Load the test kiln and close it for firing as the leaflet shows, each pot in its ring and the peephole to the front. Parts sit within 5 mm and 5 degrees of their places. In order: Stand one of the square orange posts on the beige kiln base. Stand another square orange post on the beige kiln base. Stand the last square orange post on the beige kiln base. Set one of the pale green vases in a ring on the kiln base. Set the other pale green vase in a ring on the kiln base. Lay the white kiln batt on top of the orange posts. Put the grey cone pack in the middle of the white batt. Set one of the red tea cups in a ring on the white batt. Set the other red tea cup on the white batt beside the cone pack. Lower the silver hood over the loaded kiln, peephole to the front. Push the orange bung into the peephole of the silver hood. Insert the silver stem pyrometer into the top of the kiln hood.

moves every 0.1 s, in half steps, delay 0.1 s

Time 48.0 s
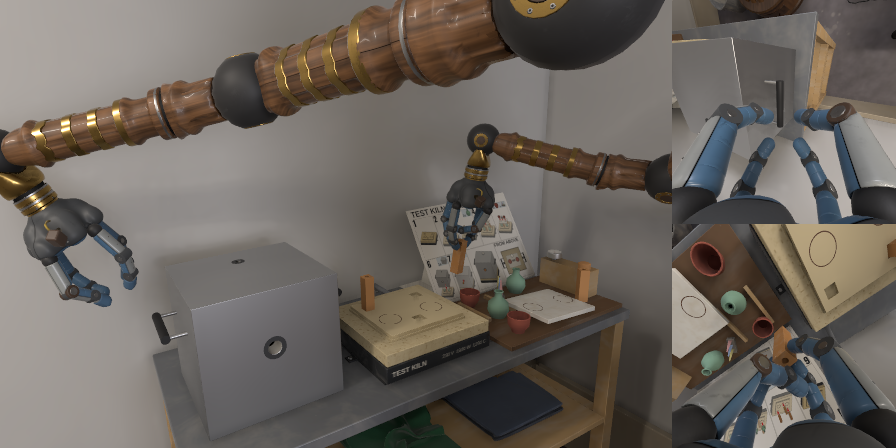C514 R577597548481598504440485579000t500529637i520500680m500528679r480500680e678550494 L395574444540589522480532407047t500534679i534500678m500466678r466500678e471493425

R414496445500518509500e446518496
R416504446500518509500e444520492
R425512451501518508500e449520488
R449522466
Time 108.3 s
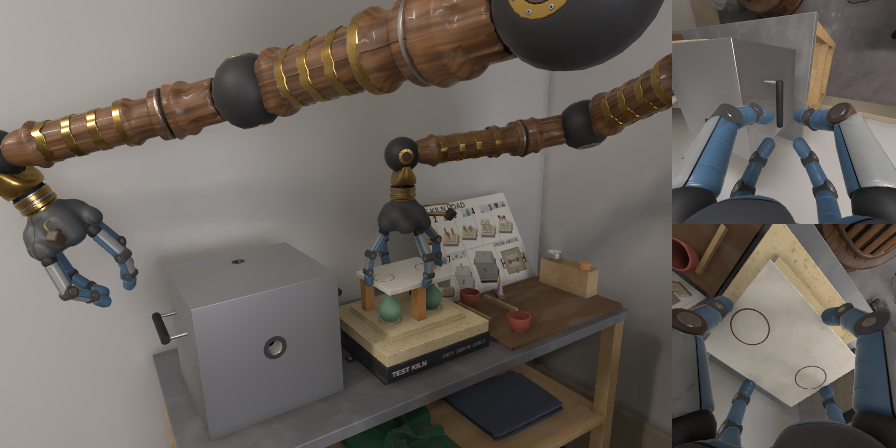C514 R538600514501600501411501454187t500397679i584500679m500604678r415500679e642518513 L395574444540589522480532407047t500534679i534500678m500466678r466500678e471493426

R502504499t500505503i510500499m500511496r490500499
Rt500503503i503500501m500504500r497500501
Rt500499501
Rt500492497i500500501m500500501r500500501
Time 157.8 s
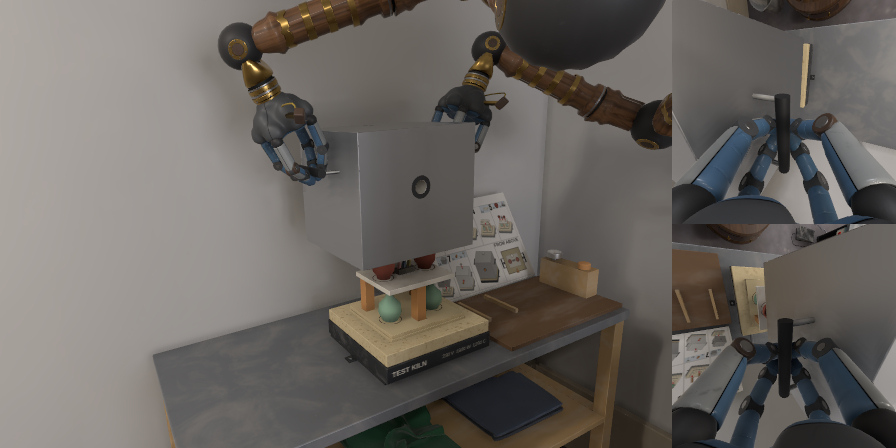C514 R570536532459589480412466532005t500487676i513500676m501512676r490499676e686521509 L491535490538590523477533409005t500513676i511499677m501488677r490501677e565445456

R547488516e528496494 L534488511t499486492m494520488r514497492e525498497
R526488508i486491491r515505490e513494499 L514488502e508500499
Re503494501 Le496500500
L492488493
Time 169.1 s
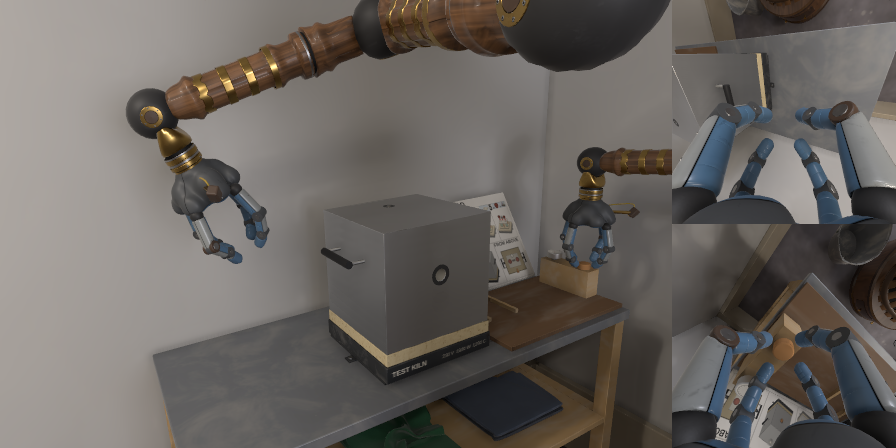C514 R676620566500600500408500461053t500464679i536500679m500537679r464500679e728536476 L453562461538589524476534409052t500536679i536500679m500464679r464500679e523468458

R499506498
hold
hold
hold
Rt500506500i494500500m500493500r506500500
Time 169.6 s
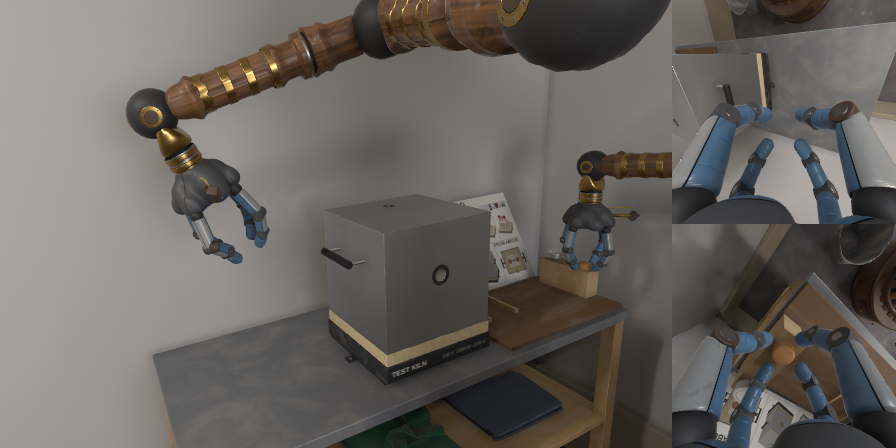C514 R676621566500600500408500461053t500464679i536500679m500537679r464500679e728536476 L453562461538589524476534409052t500536679i536500679m500464679r464500679e523468458

Rt500511500i488500500m500488500r512500500
Rt500512500i487500500m500487500r513500500
Rt500509500i491500499m500491499
Rt500505497i492500496m500491496r508500496
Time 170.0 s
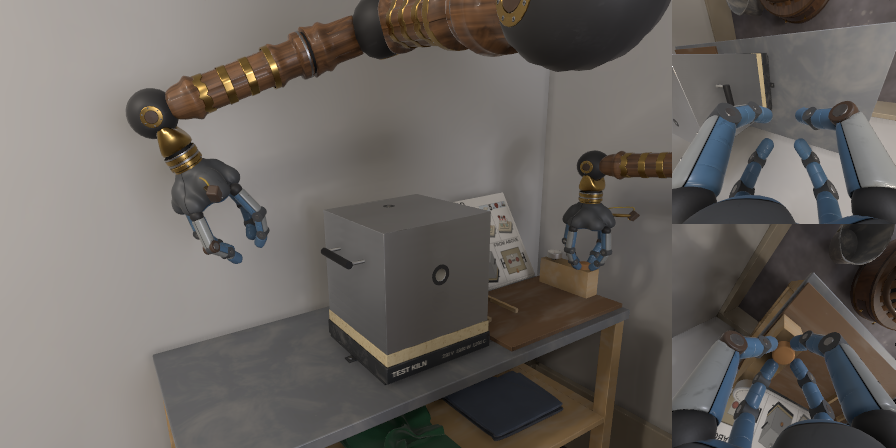C514 R676621566500600500408500461030t500476679i524500680m500525680r475500680e728536476 L453562461538589524476534409052t500536679i536500679m500464679r464500679e523468458

Rt500509495i486500492m500486492r514500492
Rt500514491i478500487m500478487r521500487
Rt500515492i478501487r521500488
R498488496t500514492
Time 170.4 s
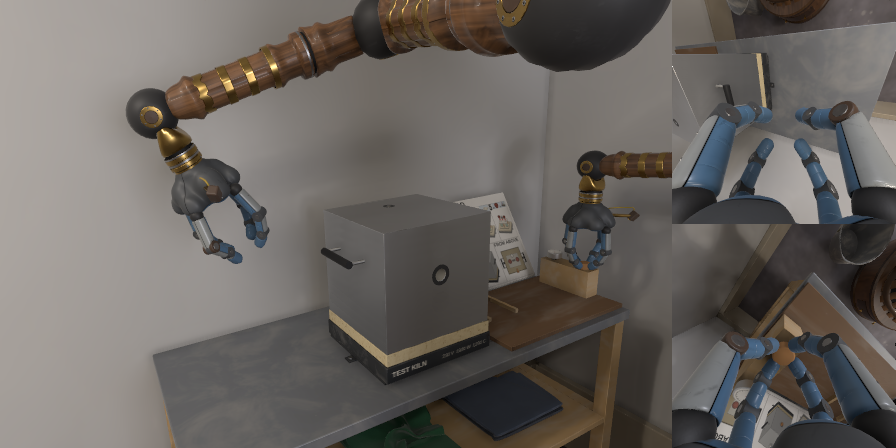C514 R676621566500600500408500461026t500477678i523499678m501522678r477501678e728536476 L453562461538589524476534409052t500536679i536500679m500464679r464500679e523468458

R500470496e501482513
R501452497
R499440498r520499489
R487440482500504500500
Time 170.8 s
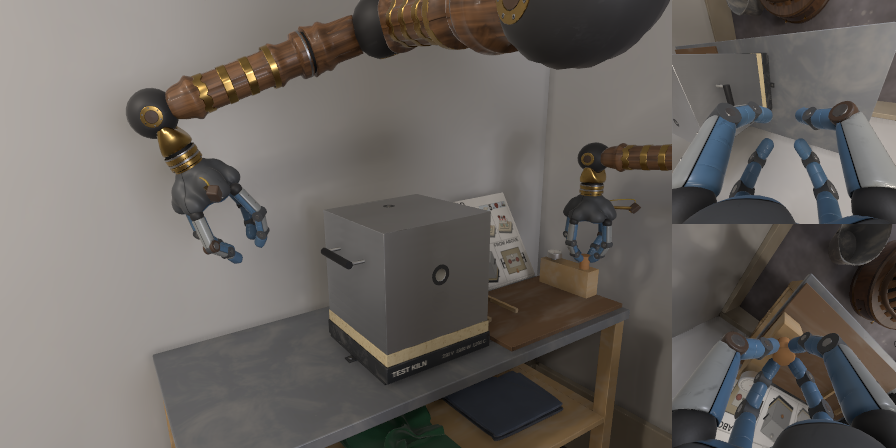C514 R676612566500600501408500461026t500477678i523500678m501523678r477501678e730532476 L453562461538589524476534409052t500536679i536500679m500464679r464500679e523468458

R468444458503508497500
R450458437506510495500
R436476421509514496500e505520478
R430490413509516496500e499528478
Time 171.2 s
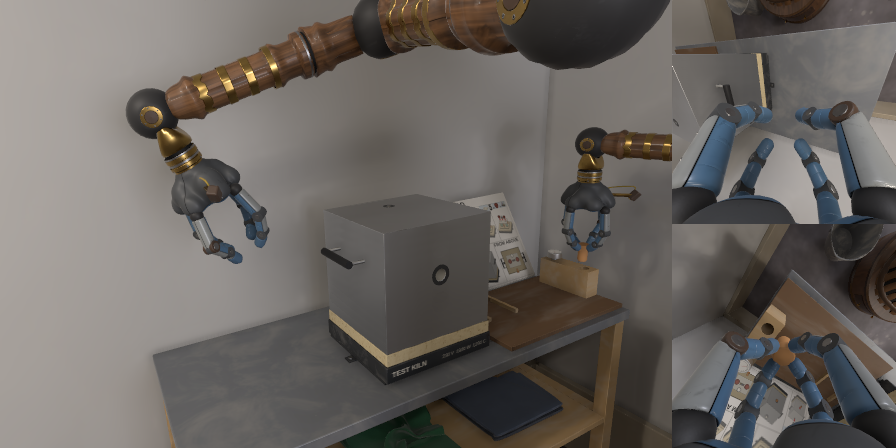C514 R666604554503600506405505469026t500477678i523500678m500523678r477500678e733534471 L453562461539589524476534409052t500536679i536500679m500464679r464500679e523468458

R430494413509516496500e492532482
R430494413509516496500
R431492415508516494500
R429492416508516494500e472528506
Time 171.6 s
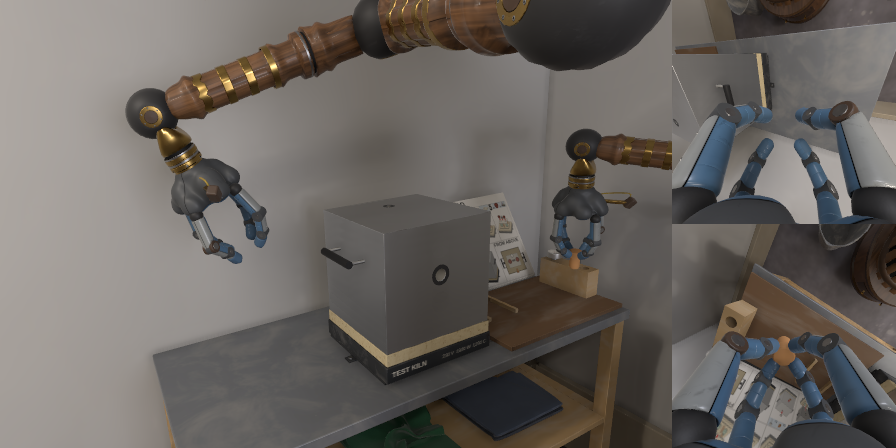C514 R652602536508599513402510481026t500477678i523500678m500523678r477500678e731541467 L453562461538589524476534409052t500536679i536500679m500464679r464500679e523468458

R425492417509516496500e477496532
R425492422511514495500e482466557
R428492427512508497500e470482551
R431492435518500501500e466510526
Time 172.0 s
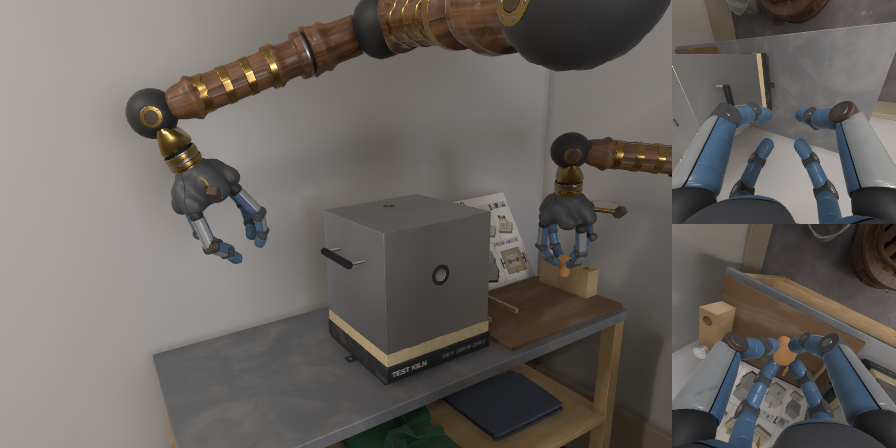C514 R636601520513597521401514492026t500477678i523500678m500522678r477500678e727539474 L452562461538589524476534409052t500536679i536500679m500464679r464500679e524468458

R438494440526492504500
R444494444531486506500
R443494447532484508500
R442494449532484508500
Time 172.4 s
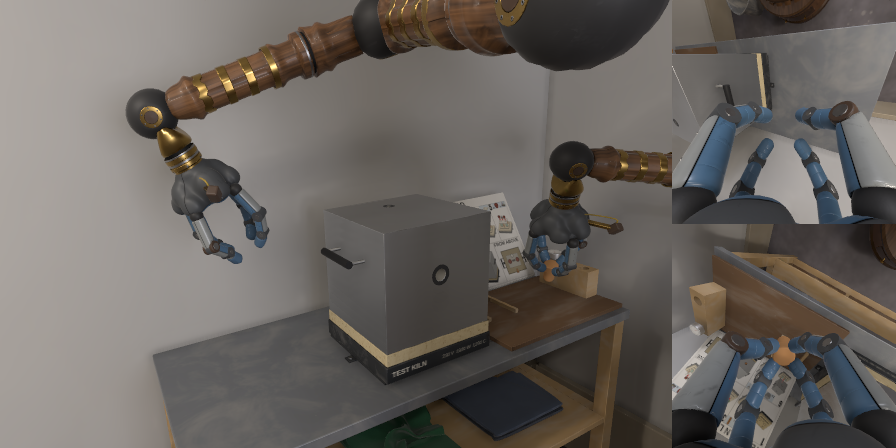C514 R624600510507591540402513488026t500477678i523500678m500523678r477500678e723542475 L453562461538589524476534409052t500536679i536500679m500464679r464500679e524468458

R441494452531484506500
R439494453531484506500
R439496453532484508500e451532509
R439496453534484507500e446538507
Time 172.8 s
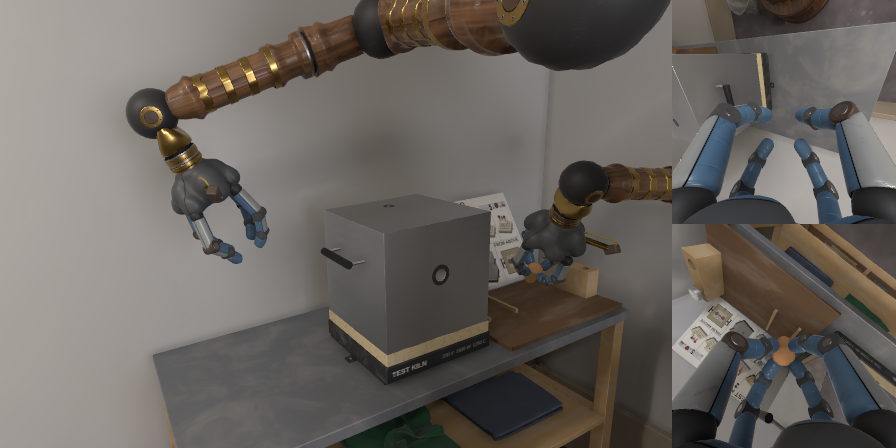C514 R609598499495577563403512478026t500477678i523500678m500523678r477500678e713547479 L452562461538589524476534409052t500536679i536500679m500464679r464500679e524468458

R439494453534484507500e438530517
R439494453534484507500
R441496457534484507500
R439496457534484507500
